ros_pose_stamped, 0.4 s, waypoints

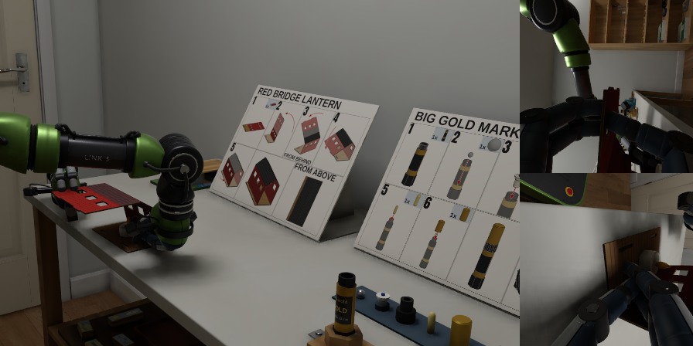R 512 -55 797, -29 68 -67, -27 61 74, 0, tips 0 29 137, 12 28 155, -12 28 155. L 366 28 896, 10 -97 21, 10 -20 -97, 0, tips 0 6 127, 12 -8 130, -12 -7 129. Base. Camera 440 -1142 1236, 25 93 -26, 97 -25 2
right_pose: {position: {x: 0.5123, y: -0.0548, z: 0.7975}, orientation: {x: 0.188, y: -0.894, z: -0.400, w: 0.078}}
right_gripper: {position: 0.0000}
right_thumb: {thumb_x: 0.0000, thumb_y: 0.0294, thumb_z: 0.1369}
right_index: {index_x: 0.0115, index_y: 0.0284, index_z: 0.1551}
right_middle: {middle_x: -0.0115, middle_y: 0.0278, middle_z: 0.1549}
left_pose: {position: {x: 0.3661, y: 0.0276, z: 0.8957}, orientation: {x: -0.005, y: 0.627, z: -0.775, w: 0.071}}
left_gripper: {position: 0.0000}
left_thumb: {thumb_x: 0.0000, thumb_y: 0.0060, thumb_z: 0.1265}
left_index: {index_x: 0.0115, index_y: -0.0085, index_z: 0.1301}
left_middle: {middle_x: -0.0115, middle_y: -0.0070, middle_z: 0.1290}
base: {forward: 0.0000, left: 0.0000, turn_left: 0.000}

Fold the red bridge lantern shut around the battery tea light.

right_pose: {position: {x: 0.5091, y: -0.0545, z: 0.7834}, orientation: {x: 0.185, y: -0.902, z: -0.383, w: 0.079}}
right_thumb: {thumb_x: 0.0000, thumb_y: 0.0339, thumb_z: 0.1331}
right_index: {index_x: 0.0115, index_y: -0.0006, index_z: 0.1490}
right_middle: {middle_x: -0.0115, middle_y: -0.0035, middle_z: 0.1471}
left_pose: {position: {x: 0.3756, y: 0.0318, z: 0.8822}, orientation: {x: 0.131, y: 0.688, z: -0.702, w: 0.126}}
left_thumb: {thumb_x: 0.0000, thumb_y: -0.0055, thumb_z: 0.1189}
left_index: {index_x: 0.0115, index_y: 0.0028, index_z: 0.1220}
left_middle: {middle_x: -0.0115, middle_y: 0.0030, middle_z: 0.1250}
base: {forward: 0.0000, left: -0.0002, turn_left: 0.000}
